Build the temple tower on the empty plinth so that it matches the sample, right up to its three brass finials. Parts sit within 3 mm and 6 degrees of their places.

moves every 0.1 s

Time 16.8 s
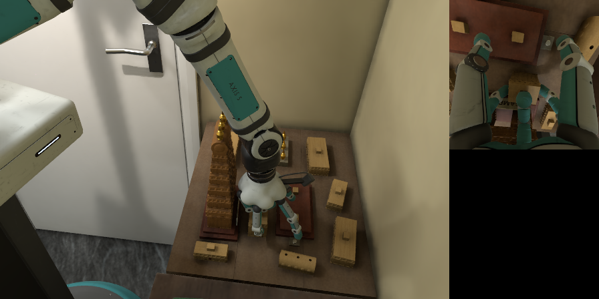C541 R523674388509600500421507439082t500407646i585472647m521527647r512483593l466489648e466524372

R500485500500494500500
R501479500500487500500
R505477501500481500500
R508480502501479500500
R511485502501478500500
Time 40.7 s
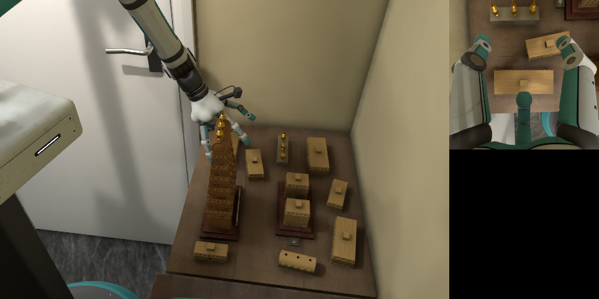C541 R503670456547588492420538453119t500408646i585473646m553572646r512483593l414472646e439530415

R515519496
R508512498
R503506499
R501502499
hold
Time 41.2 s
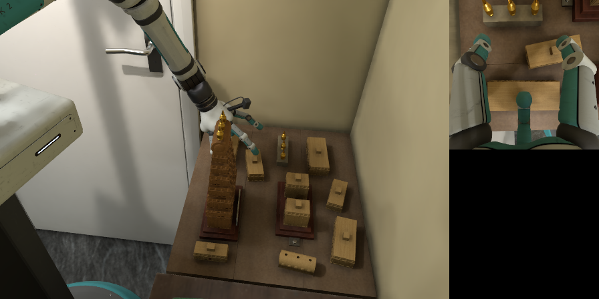C541 R507677455547588492420538453119t500408646i585473646m553572646r512483593l414472646e442537415

hold
hold
Rt500491496i508497496m498497500l503501500
hold
Rm498497500
Ri503499499m497496500l504501500
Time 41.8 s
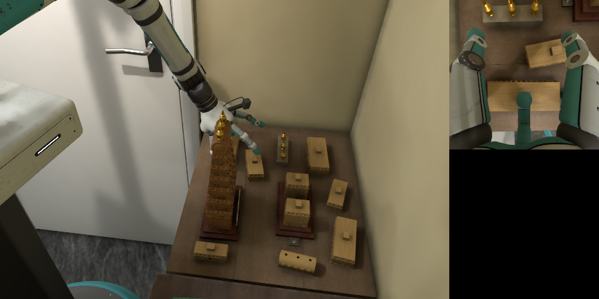C541 R507677455547588492420538453121t500399642i593470643m549567647r512483593l419474647e442537415

Rm497496500l505501500
Rm496496500l505502500
Rt500501500m496495500l505502500
Rm496495500l506502500
Rm495494500l507503500
Rm494492501l510504501
Rm491490501
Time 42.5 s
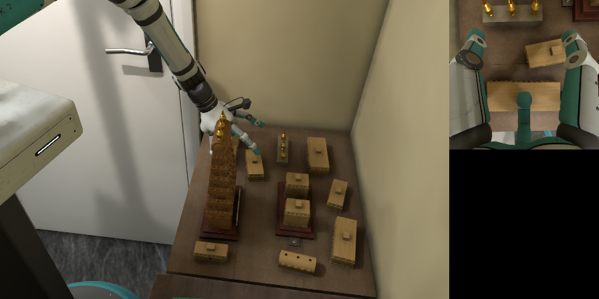C541 R507677455547588492420538453117t500400642i593470643m547563646r512483593l423474646e442537415

Rt500499500m489488502
Rm487487502
R499496499m486488502
R499492499
R502483499
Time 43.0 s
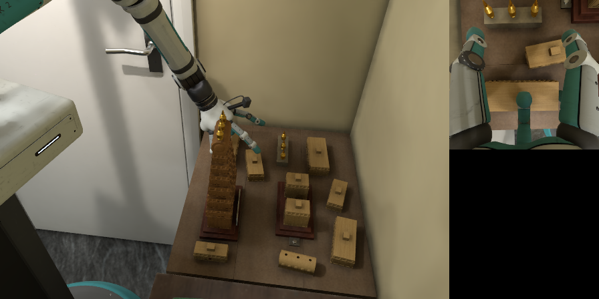C541 R507675455547588492420538453116t500399642i593470643m545561646r512483593l421473645e442536415

R506474497
R517464492
R528459485500500499500
R537461475
R540468465
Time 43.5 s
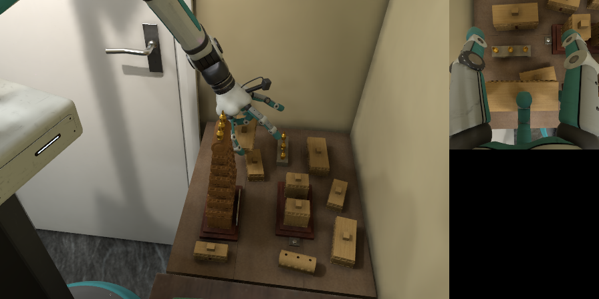C541 R521657447548587493421539453115t500399642i593470643m544561646r512483593l421473645e445524406

R538477457
R534484451500499500500
R530491446500499501500
R525496443
R520500444500500501500
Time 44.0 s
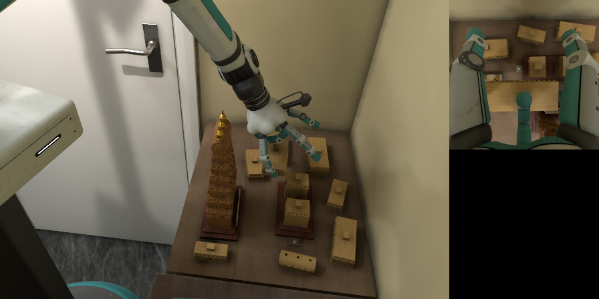C541 R538651420547588493421538452115t500399642i593470643m544561646r512483593l421473645e453517391

R516503446500500501500
R511504455500500501500
R507504467
R503502481
R501501490
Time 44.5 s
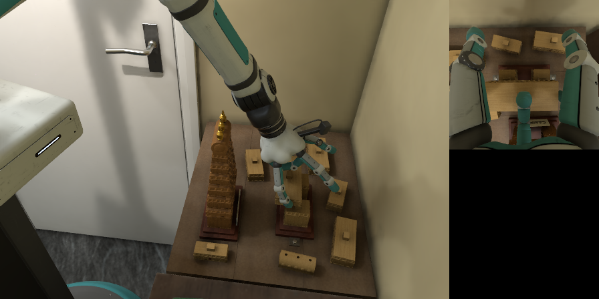C541 R543654402545589493420537452115t500399642i593470643m544561646r512483593l421473645e459516380

hold
hold
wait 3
R498498500500499500500
hold
hold
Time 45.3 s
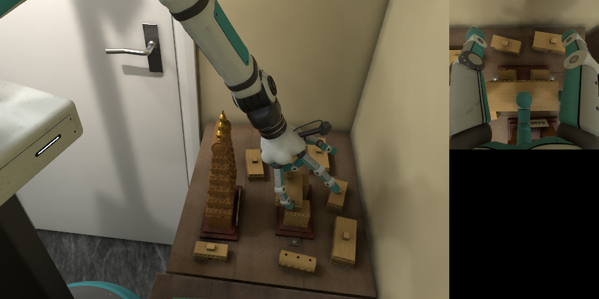C541 R543654402545589493421537452115t500399642i593470643m544561646r512483593l421473645e459516380

R498499499
hold
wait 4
R505500499
R510501497
R511502496
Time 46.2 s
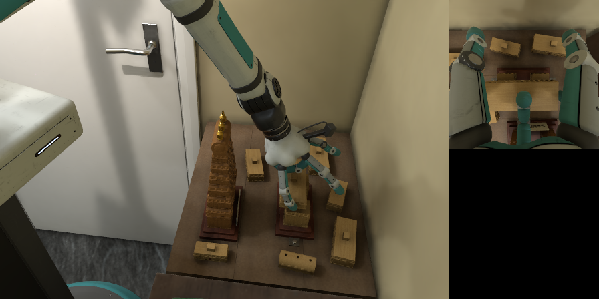C541 R546655401545589493421537452115t500399642i593470643m544561646r512483593l421473645e460518379

R509501497
R507501498
R504501499
R502501499
R500500499
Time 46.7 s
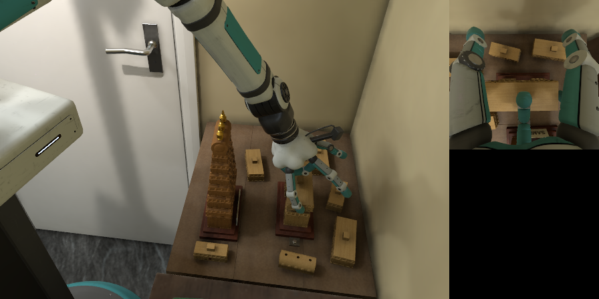C541 R550656400545589493421537452115t500399642i593470643m544561646r512483593l421473645e462521379

R499501499
R499501500
R499502500
R498503500
R498505499
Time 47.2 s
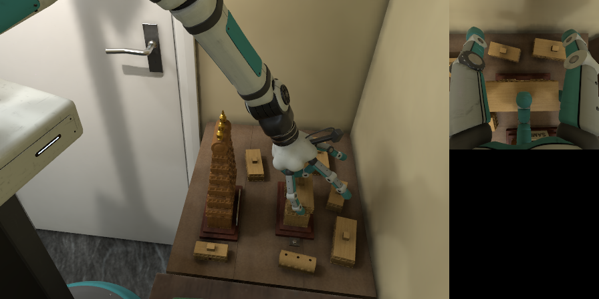C541 R550658400545589493421537452115t500399642i593470643m545561646r512483593l421472645e463522379

R498506499
R498505499
R499501500
hold
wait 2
R498499500
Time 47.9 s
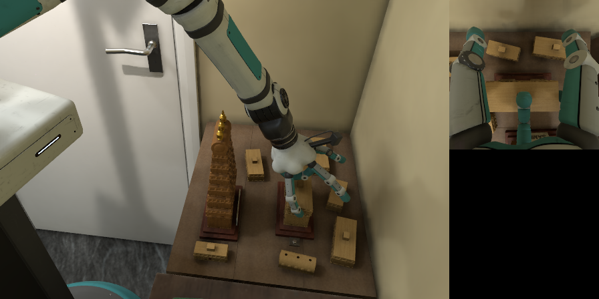C541 R550660400545589493421537452115t500399642i593470643m544561646r512483593l421472645e463523379

hold
hold
R499500500
hold
hold
